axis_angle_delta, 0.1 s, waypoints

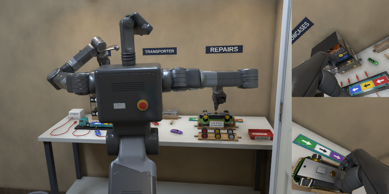R 448 -484 128, -1 1 -100, 93 -37 -1, 11, tips 15 28 124, 15 66 125, 6 44 74, -10 40 66, -22 39 60. L 475 194 366, 0 0 -100, -100 0 0, 96, tips 15 12 123, 21 -106 124, 4 -106 125, -13 -107 122, -28 -104 102. Base. Camera -1241 -144 669, 96 6 -26, 5 -100 -5

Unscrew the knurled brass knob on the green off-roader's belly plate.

right position: 0.0 0.0 0.0; rotation: -0.01 -0.01 -1.00 27.0; gripper: 0.4; thumb: 0.1 0.7 -0.2; index: 0.1 -0.8 -0.2; middle: 0.0 0.0 -0.3; ring: 0.0 0.0 -0.3; little: 0.1 0.0 -0.2
left position: 0.1 0.0 0.0; rotation: -0.37 -0.93 -0.09 0.2
base: 0.0 0.0 0.0
